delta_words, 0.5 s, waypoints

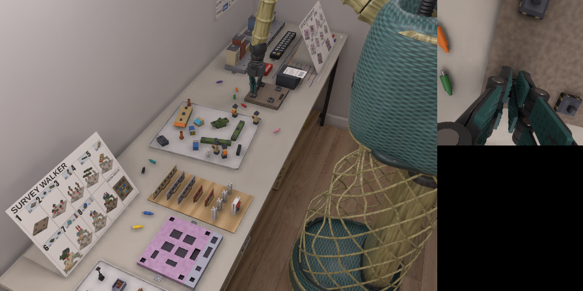R 195 1123 1742, 0 100 0, 90 0 -44, 8. Base. Camera 1188, 0 66 75, 100 -1 0

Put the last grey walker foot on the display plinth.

R down 13 close 8 B501500500
